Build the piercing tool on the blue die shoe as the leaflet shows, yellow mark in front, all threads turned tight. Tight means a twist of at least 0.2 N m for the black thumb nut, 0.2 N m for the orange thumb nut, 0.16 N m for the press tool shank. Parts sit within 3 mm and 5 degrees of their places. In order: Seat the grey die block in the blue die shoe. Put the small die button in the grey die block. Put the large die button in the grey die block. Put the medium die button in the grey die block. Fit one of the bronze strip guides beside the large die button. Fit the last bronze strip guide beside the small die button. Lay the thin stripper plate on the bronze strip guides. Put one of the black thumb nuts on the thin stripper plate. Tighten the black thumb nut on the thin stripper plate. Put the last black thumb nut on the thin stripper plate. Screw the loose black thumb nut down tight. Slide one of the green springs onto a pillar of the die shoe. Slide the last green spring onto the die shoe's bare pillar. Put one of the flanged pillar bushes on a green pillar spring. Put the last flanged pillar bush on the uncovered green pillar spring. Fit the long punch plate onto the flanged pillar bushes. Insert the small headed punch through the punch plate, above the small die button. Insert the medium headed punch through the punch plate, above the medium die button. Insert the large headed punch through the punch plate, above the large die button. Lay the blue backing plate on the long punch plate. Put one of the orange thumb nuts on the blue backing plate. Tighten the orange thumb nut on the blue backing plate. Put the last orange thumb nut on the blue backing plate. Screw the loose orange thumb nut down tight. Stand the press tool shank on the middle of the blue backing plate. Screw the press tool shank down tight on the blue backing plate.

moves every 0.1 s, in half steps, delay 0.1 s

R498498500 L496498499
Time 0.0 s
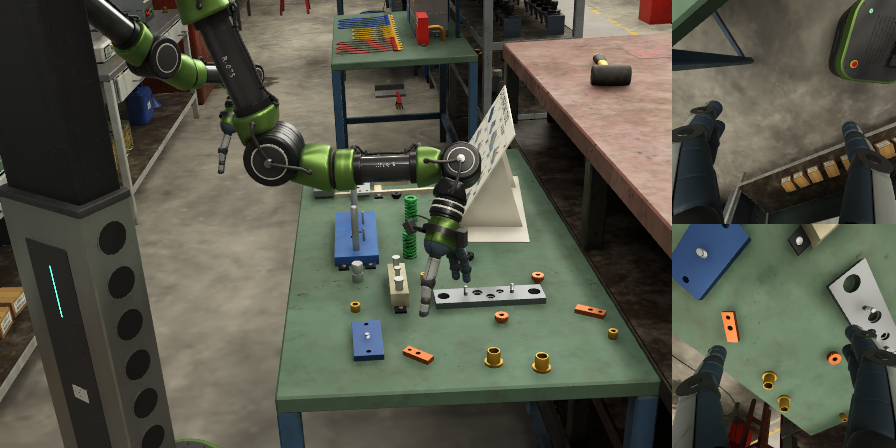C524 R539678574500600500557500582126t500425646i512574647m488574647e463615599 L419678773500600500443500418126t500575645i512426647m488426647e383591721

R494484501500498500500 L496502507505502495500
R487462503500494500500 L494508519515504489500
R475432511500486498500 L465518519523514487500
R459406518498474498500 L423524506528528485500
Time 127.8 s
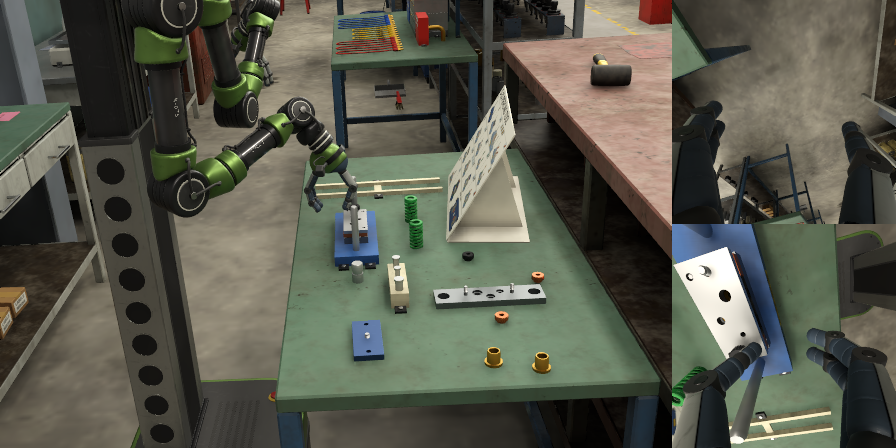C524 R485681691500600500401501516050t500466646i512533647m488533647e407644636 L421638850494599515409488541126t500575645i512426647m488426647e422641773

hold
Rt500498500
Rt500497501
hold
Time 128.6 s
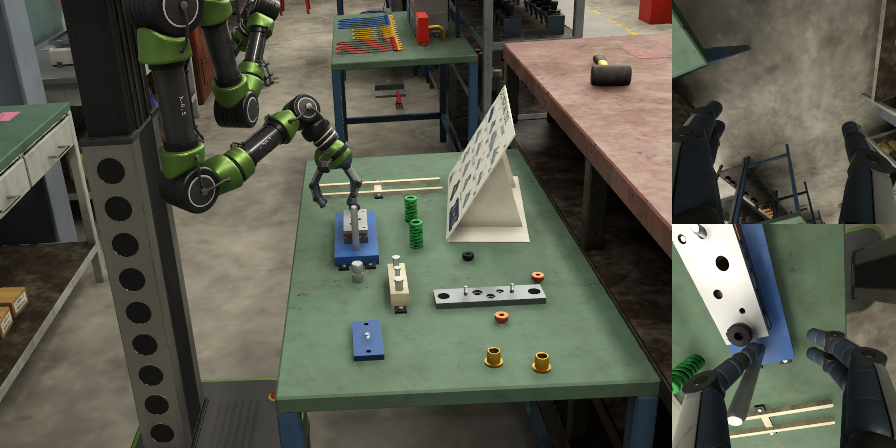C524 R488681698500600500401500515050t500466645i512533647m488533647e412644640 L421638851494599515409488541126t500575645i512426647m488426647e422641773

R536498475t500499500
R527500458t500496501
R505502444t500495501
R479504442t500496501
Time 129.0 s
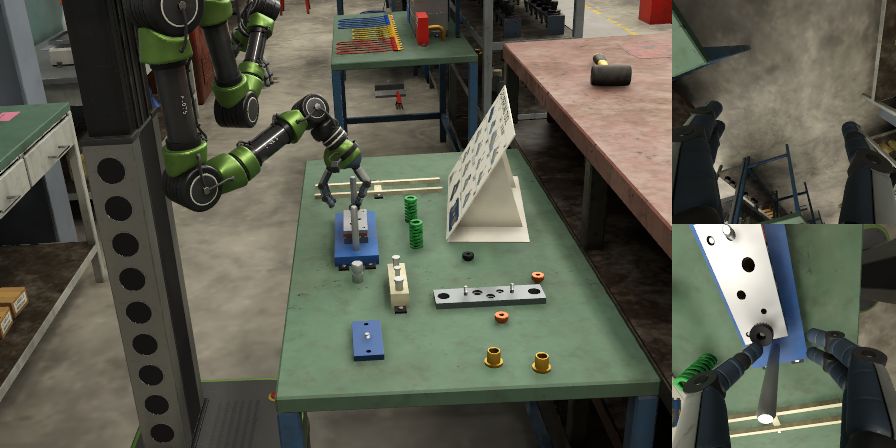C524 R493680696500600501401500514048t500468645i512533647m488533647e413644641 L421638851494599515409488540126t500575645i512426647m488426647e421641773

R457504459
R446504485t500503500
R450502515t500505500
R467502539t500506500
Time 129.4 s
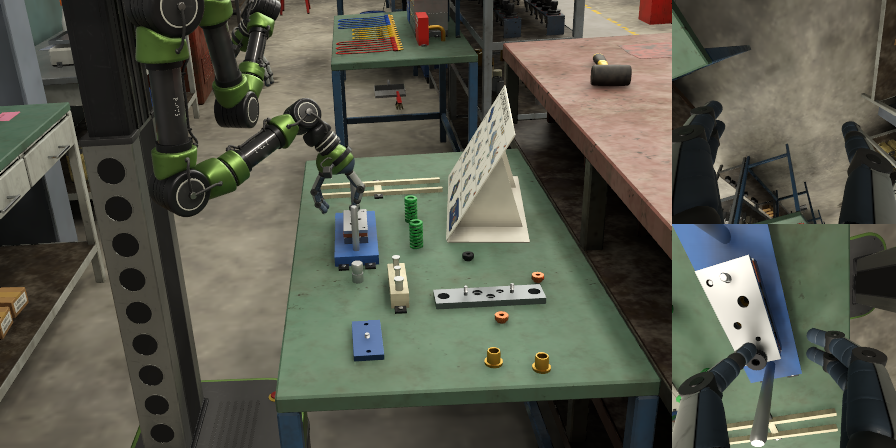C524 R488681688501600500401500515056t500460646i512533647m488533647e407644636 L422638850494599515409488541126t500575645i512426647m488426647e422641773

R491502550t500507499
R517502556
R539502535t500501500
R546500509t500498500
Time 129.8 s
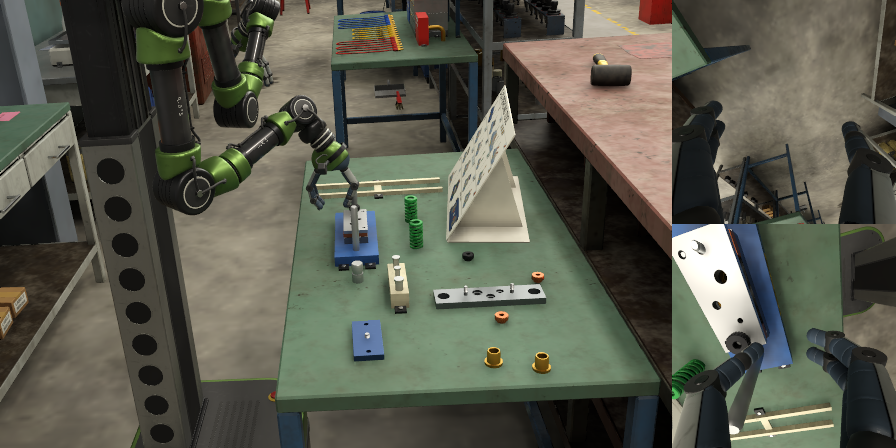C524 R486681695500600500401500516047t500469645i512533647m488533647e410644638 L421638851494599515409488540126t500575645i512426647m488426647e421641773

R540498479
R527498458t500495501
R503500444t500494501
R477504442
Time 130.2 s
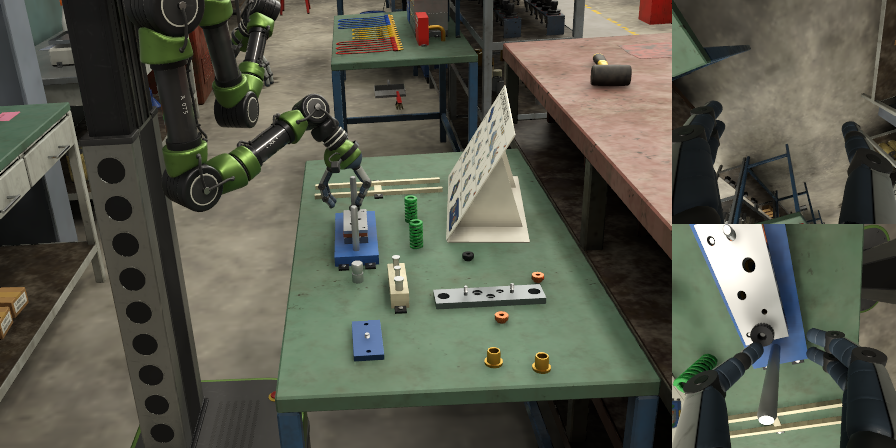C524 R494680695500600500401500515050t500466645i512533647m488533647e413644641 L422638851494599515409488540126t500575645i512426647m488426647e421641773

R451504457t500499500
R436504477t500502500
R444502507t500505500
R469500531t500505500
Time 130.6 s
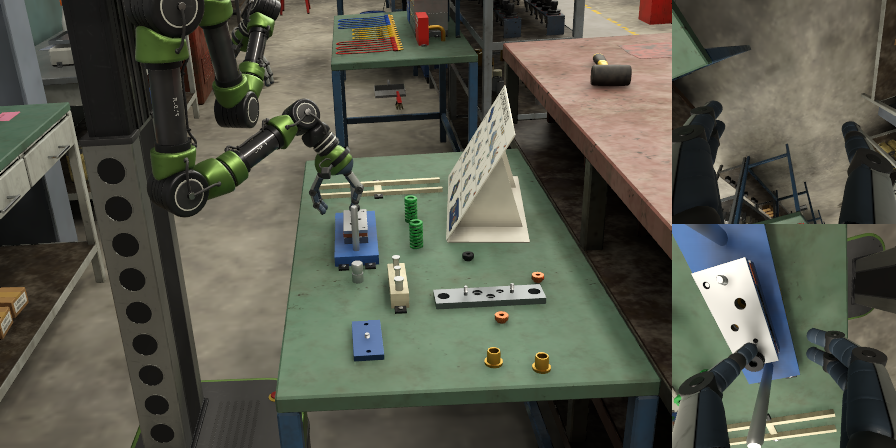C524 R487681688500600500401500515054t500462646i512533647m488533647e407644636 L422638851494599515409488541126t500575645i512426647m488426647e422641773

R505500546
R533500551
R551500539
R556498521t500496500
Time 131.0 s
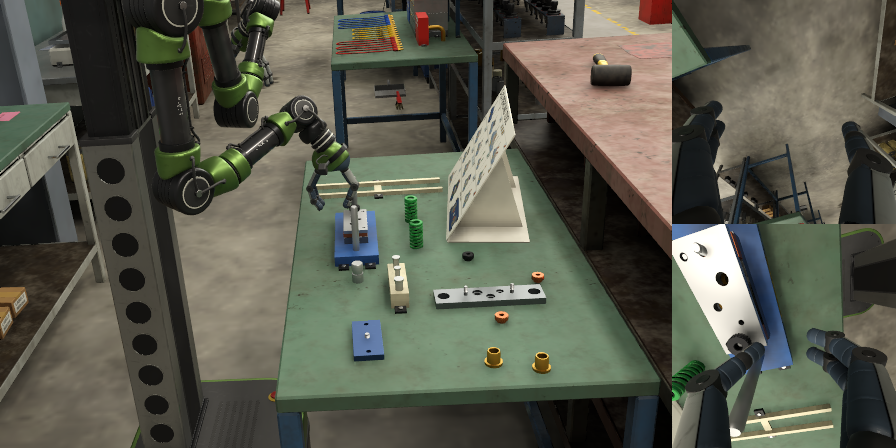C524 R487681696500600500401500515044t500471645i512533647m488533647e409644638 L421638851494599515409488541126t500575645i512426647m488426647e422641773

R546498491t500492501
R525500468t500493501
R491500450t500498500
R463498445t500501500
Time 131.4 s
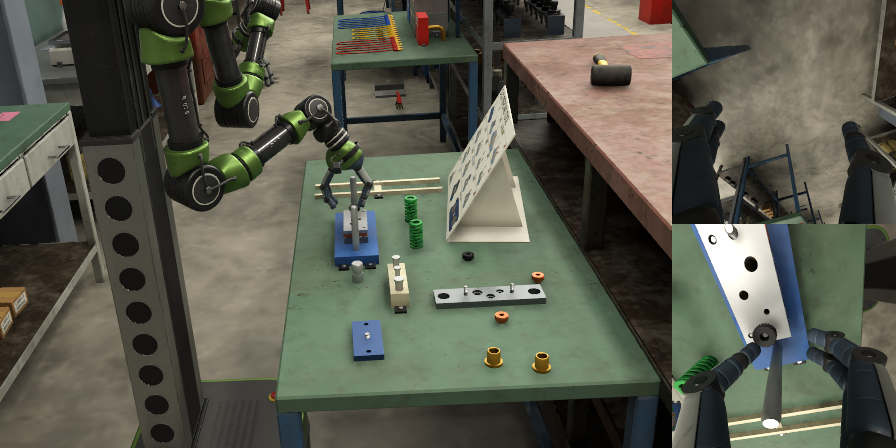C524 R495681695500600500401500515052t500464646i512533647m488533647e414644642 L422638851494599515409488541126t500575645i512426647m488426647e422641773

R443500455
R435502471t500507500
R448504503t500510499
R473502529t500509499
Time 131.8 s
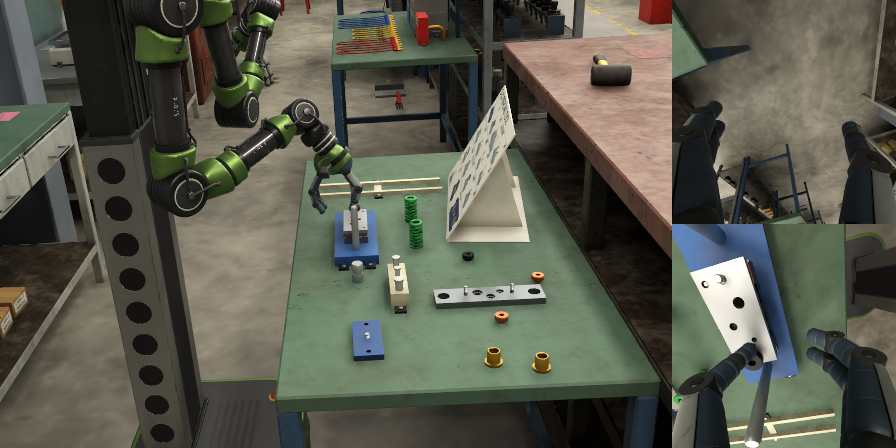C524 R486681688501600500401500515053t500463646i512533647m488533647e406644635 L422638851494599515409488541126t500575645i512426647m488426647e422641773

R507500546t500502500
R533500551t500499500
R551500541t500498500
R556498521t500496501
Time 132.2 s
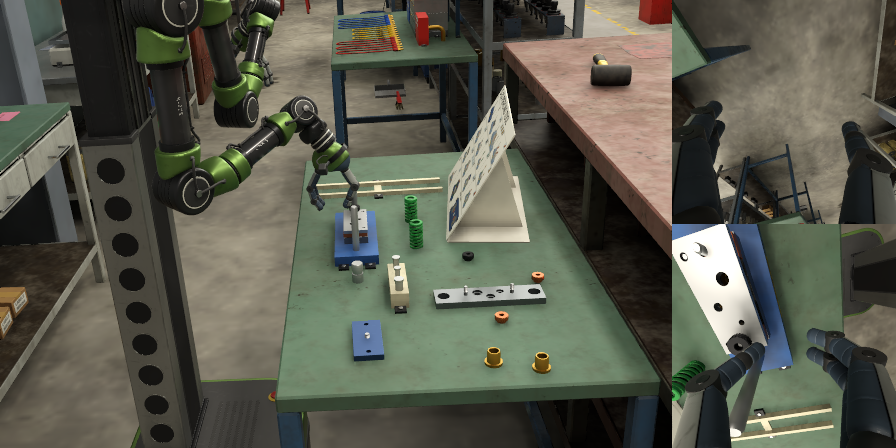C524 R487681696500600500401500515045t500471645i512533647m488533647e409644638 L421638851494599515409488541126t500575645i512426647m488426647e422641773

R546498491t500492501
R523500466
R491498450t500498500
R463498447
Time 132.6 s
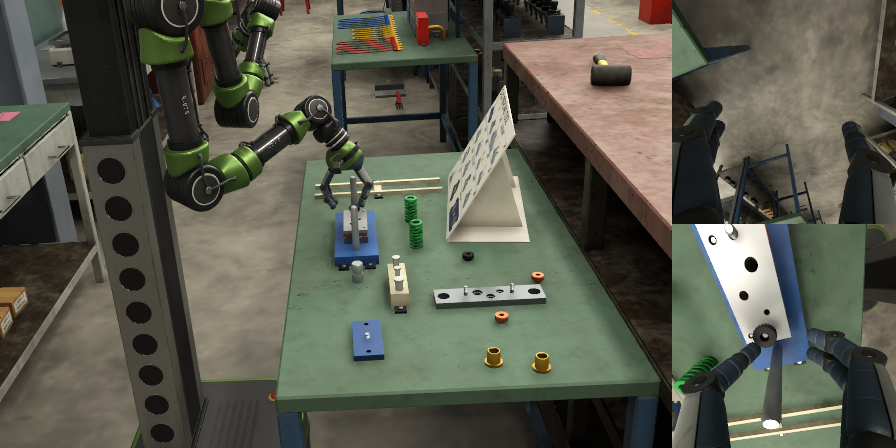C524 R494681696500600500401500515051t500465646i512533647m488533647e414644642 L422638851494599515409488541126t500575645i512426647m488426647e422641773

R443500455t500503500
R435502471
R448504501t500510500
R473502529t500508499
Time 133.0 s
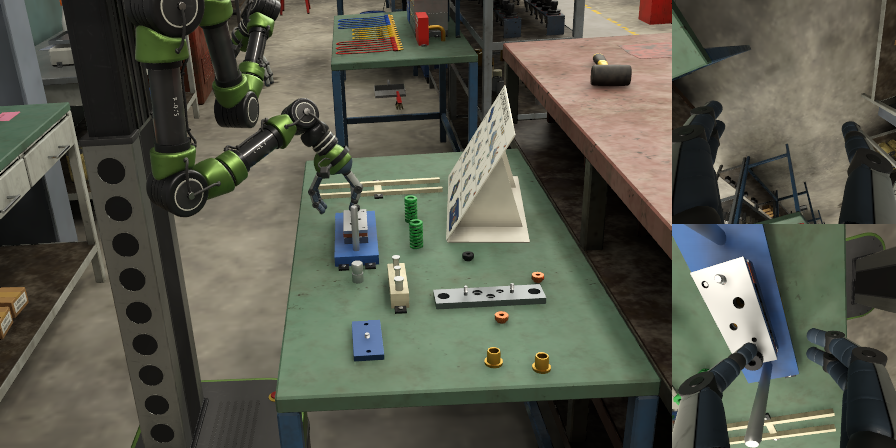C524 R486681688500600500401500515053t500463646i512533647m488533647e406644635 L422638851494599515409488541126t500575645i512426647m488426647e422641773

R507500548t500502500
R529500551t500499500
R531500537t500498500
hold
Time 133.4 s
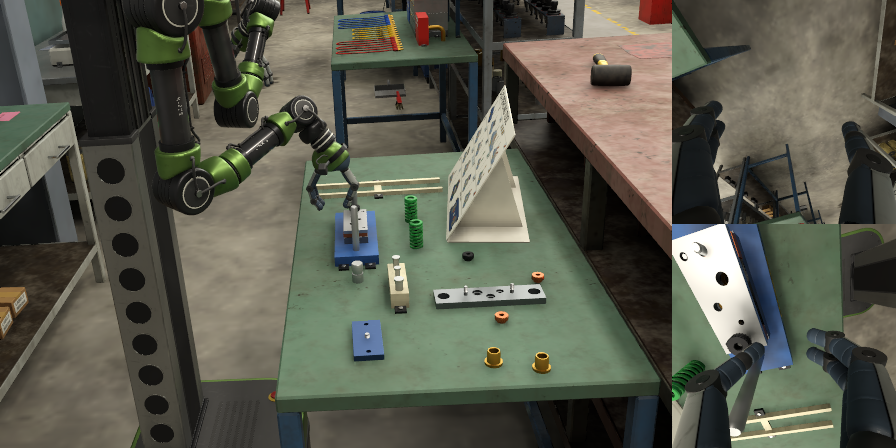C524 R487681696500600500401500515045t500471645i512533647m488533647e409644638 L421638851494599515409488541126t500575645i512426647m488426647e422641773

R508498504t500494501
Rt500495501
hold
Rt500495501
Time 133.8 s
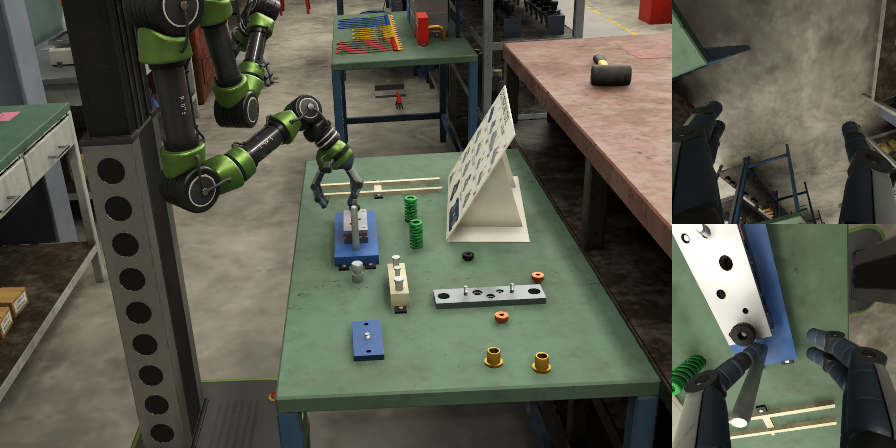C524 R489681697500600500401500515048t500468645i512533647m488533647e412644640 L421638851494599515409488541126t500575645i512426647m488426647e422641773

R512498498t500495500
R532498501t500494500
R540500493
R532500475
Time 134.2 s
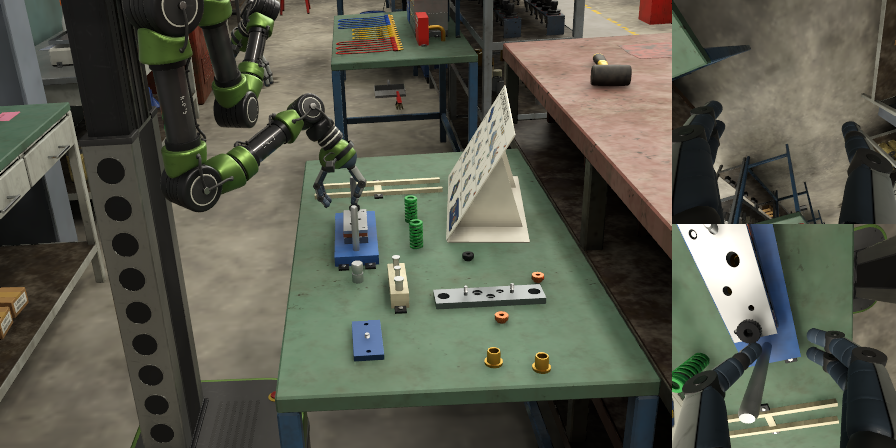C524 R491681698500600500401500515049t500467645i512533647m488533647e413644641 L421638851494599515409488541126t500575645i512426647m488426647e421641773

R505500458t500501500
R477498446t500503500
R453498449
R437500463t500505500
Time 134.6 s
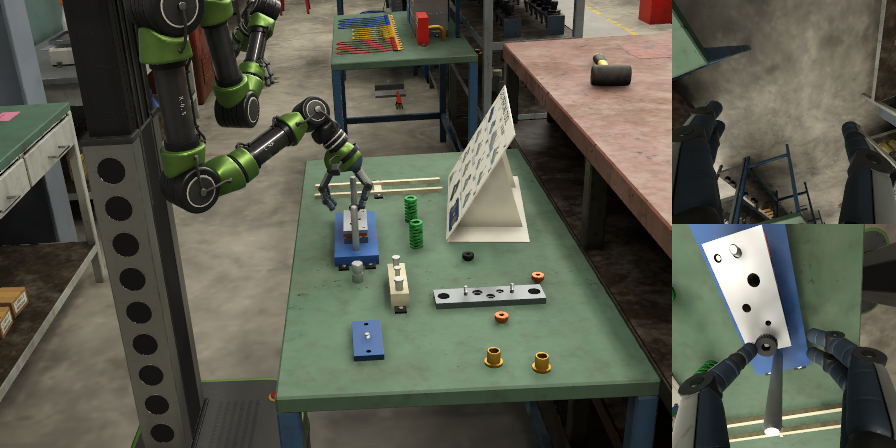C524 R493681691500600500401500515056t500460646i512533647m488533647e412644640 L422638851494599515409488541126t500575645i512426647m488426647e422641773

R440504487t500508500
R458504517t500509500
R491500538t500504500
R521498552t500500499
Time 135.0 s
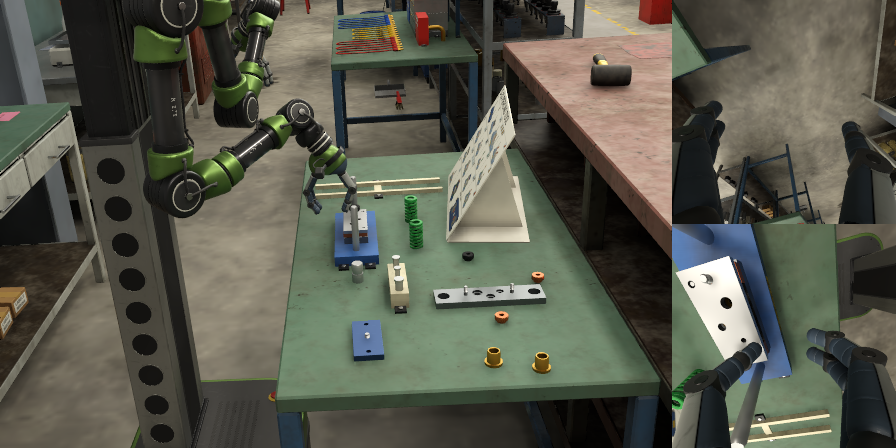C524 R484681690500600500401500515049t500467646i512533647m488533647e405644634 L421638851494599515409488540126t500575645i512426647m488426647e422641773

R543500547
R557500533t500498500
R554498507t500494501
R538498479t500492502
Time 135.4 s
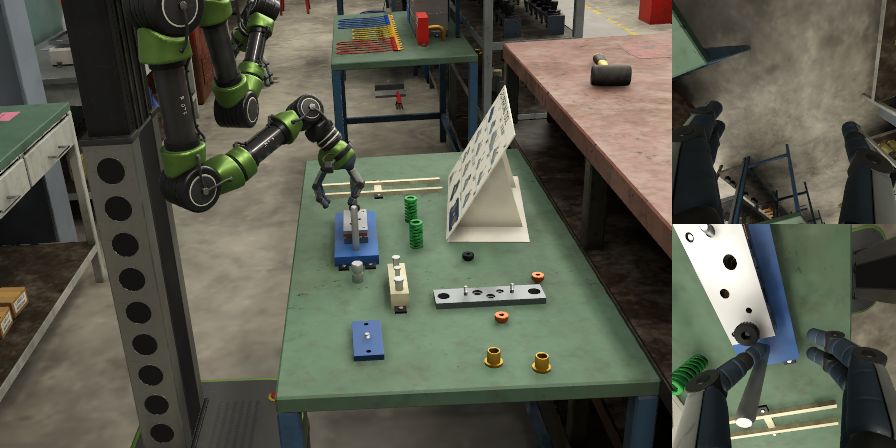C524 R491681698500600500401500515046t500470645i512533647m488533647e412644641 L421638851494599515409488541126t500575645i512426647m488426647e422641773

R525500464t500504501i500495500m500495500
R525500462t500505500
R525500472500484498500t500506500i500495500m500495500
R518500486500456498500t500499500i500495500m500494500
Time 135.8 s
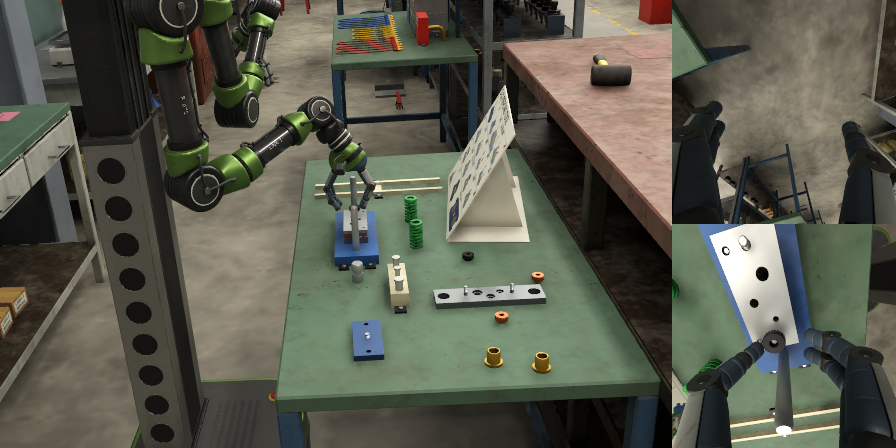C524 R497681693500600500401500515042t500470646i512529647m488529647e414644642 L422638851494599515409488541126t500575645i512426647m488426647e422641773

R508500494500432500500t500497500i500495500m500495500
R500498496500418500500t500504499i500498499m500498499
R498498496502430498500t500513497i500494498m500495498
R498498496502456498500t500506500i500498500m500499500
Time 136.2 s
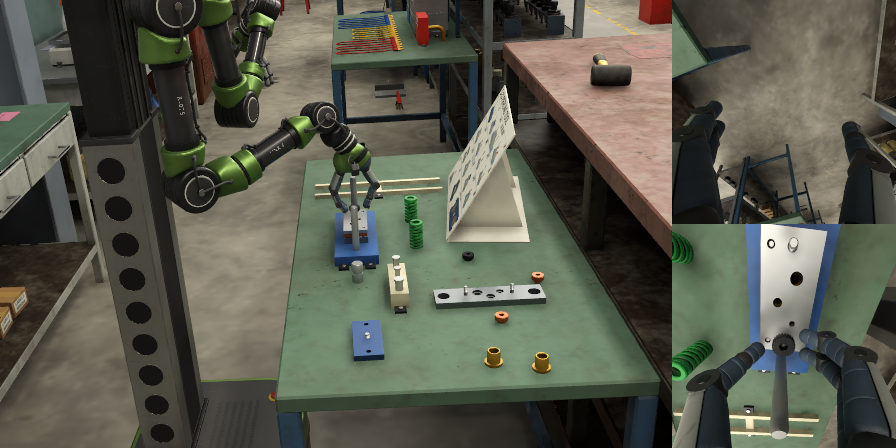C524 R499682692499600499403499476036t500472645i512525646m488524646e412644641 L422638851494599515409488541126t500575645i512426647m488426647e422641773

R500498498t500502500i500497500m500497500
Rt500507498i500492499m500492499
Rt500504501i500496501m500496501
Rt500503501i500497501m500497501
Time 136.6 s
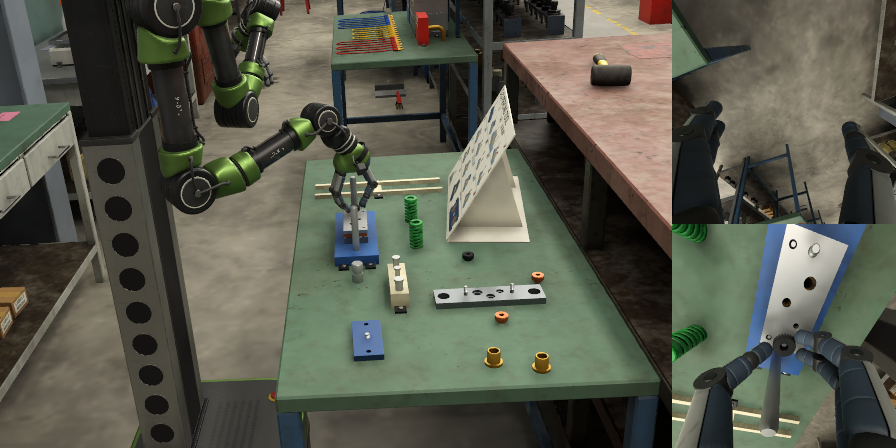C524 R499681692500600500407500464021t500480644i512519646m488518646e411644640 L422638851494599515409488541126t500575645i512426647m488426647e422641773

Rt500496501i500497501m500497501
Ri500495500m500495500
Ri500495500m500494500
Rt500506498i500496498m500496498
Rt500517494i500489495m500489495
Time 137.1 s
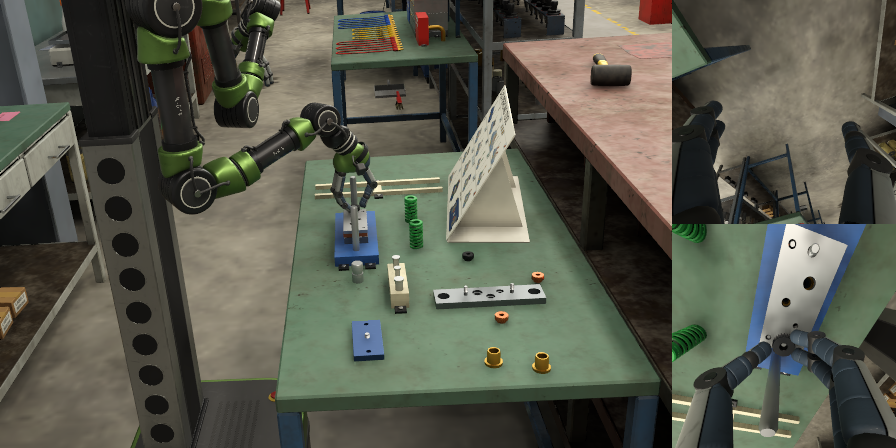C524 R499681691500600500407500464021t500478645i512515647m488515647e411644640 L421638851494599515409488541126t500575645i512426647m488426647e422641773

Rt500524490i500483492m500483492
Rt500524489i500481491m500481491
Rt500521491i500480491m500480491
Rt500515493i500483493m500484493
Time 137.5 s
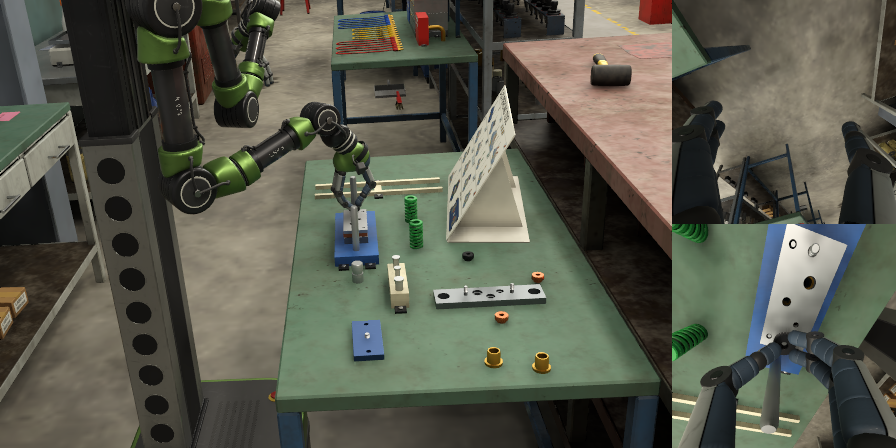C524 R499681692500600500407500464007t500488641i512513645m488512646e411644640 L421638851494599515409488541126t500575645i512426647m488426647e422641773

Rt500516493m500483493
Rt500517492i500482492m500483492
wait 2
R498504496500518500500
R498504496500538500500
R498504496500552500500
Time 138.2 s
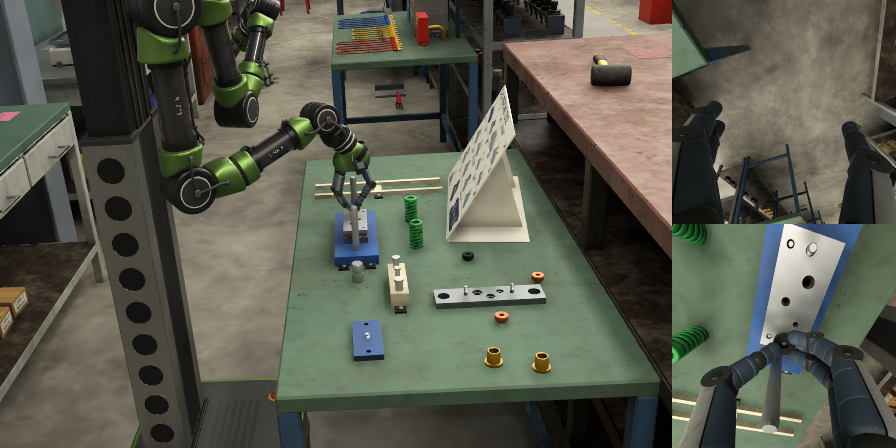C524 R499681692501600501405501469007t500488642i512513646m488512646e411644640 L421638851494599515409488541126t500575645i512426647m488426647e422641773

R498504498500556502500
R498504498500558502500
R498504498500556502500
R498504498498540500500
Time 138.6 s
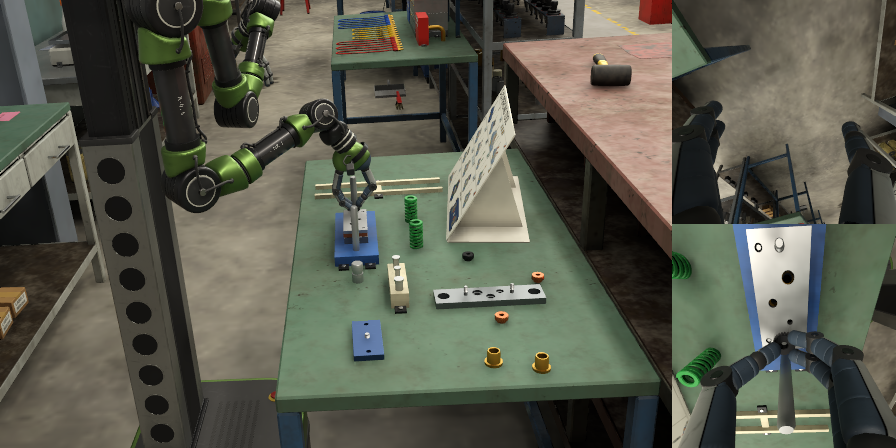C524 R499681692500600501400500496008t500488642i512513646m488512646e413644641 L421638851494599515409488541126t500575645i512426647m488426647e422641773

R498504498498522500500
hold
hold
hold
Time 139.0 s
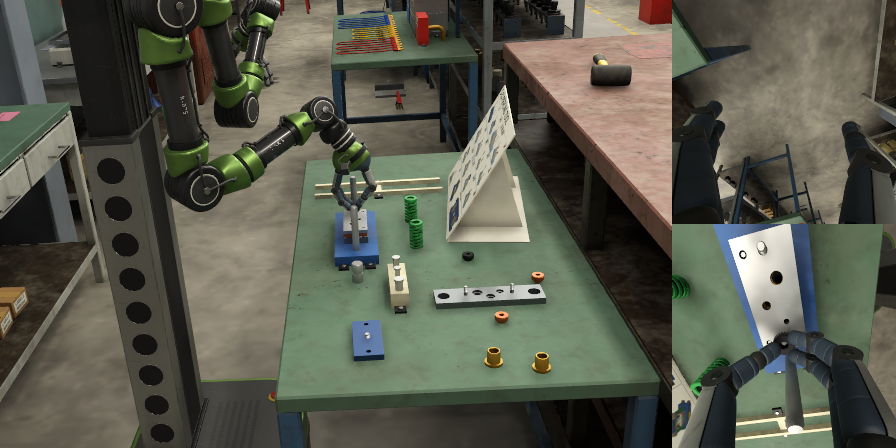C524 R499681692501600500401501512008t500488642i512513646m488512646e414644642 L422638851494599515409488541126t500575645i512426647m488426647e422641773

R498504496500514502500
R498504496500526502500
R498504496500534500500
R498504496500534500500
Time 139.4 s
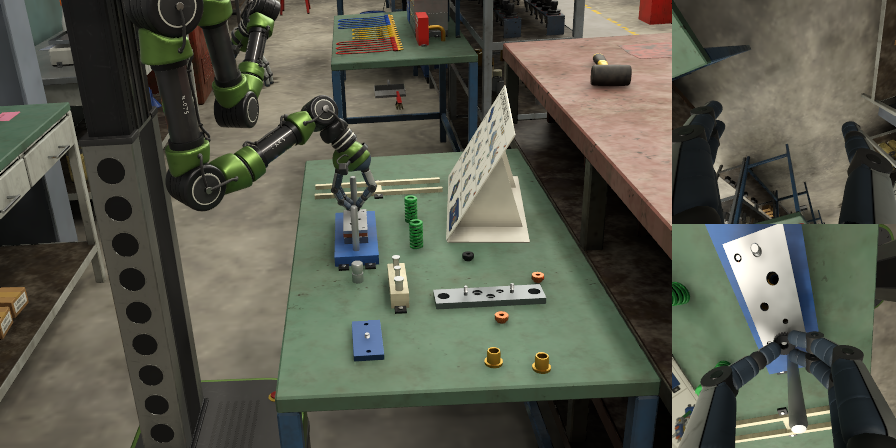C524 R499681692500600500402500520008t500488642i512513646m488512646e415644643 L421638851494599515409488541126t500575645i512426647m488426647e422641773

R498504496500526500500
hold
hold
hold
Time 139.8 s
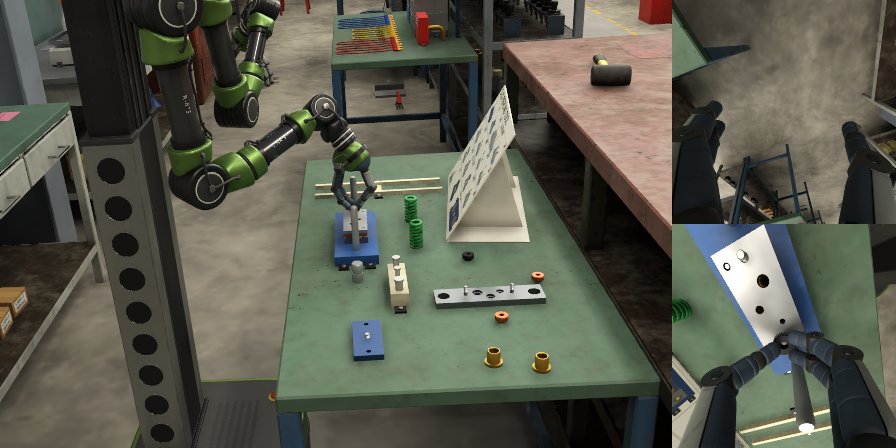C524 R499681692501600500405501532008t500488642i512513646m488512646e416644644 L421638851494599515409488541126t500575645i512426647m488426647e422641773

hold
R498500498500500500500
hold
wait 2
R498498498500500500500
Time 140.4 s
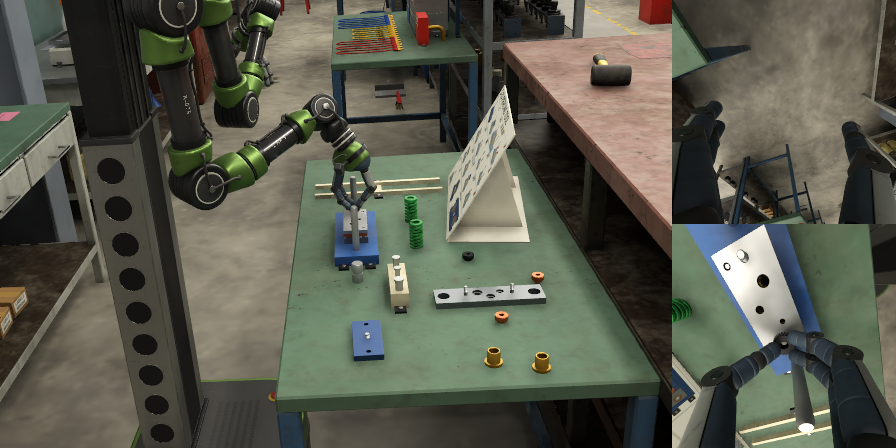C524 R499681692501600500405501532008t500488642i512513646m488512646e416644644 L422638851494599515409488541126t500575645i512426647m488426647e422641773

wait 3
Rt500517492i500483492
Rt500510496i500490495m500490495
Rt500497501i500502499m500503499
Rt500489503i500509501m500510501
Rt500487503i500511501m500512501
Rt500487503
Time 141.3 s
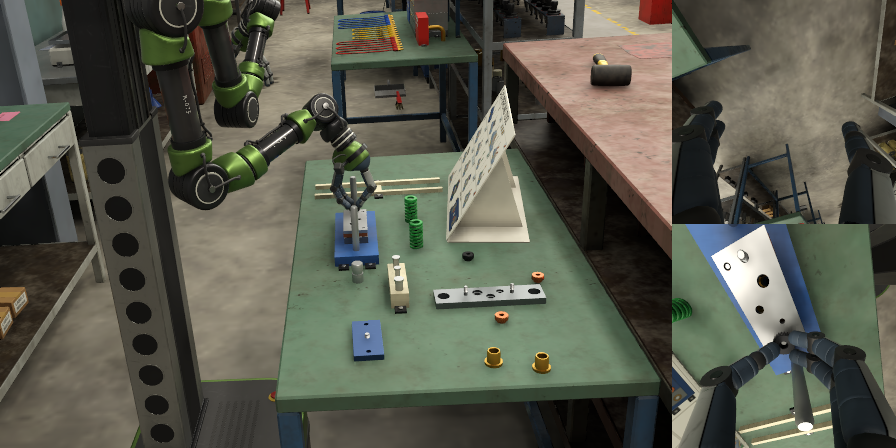C524 R499681692501600500405501532009t500487642i512513645m488513645e416644644 L422638851494599515409488541126t500575645i512426647m488426647e422641773

Rt500495502i500504501m500504501
Rt500500501
R498500498t500502500
hold
hold
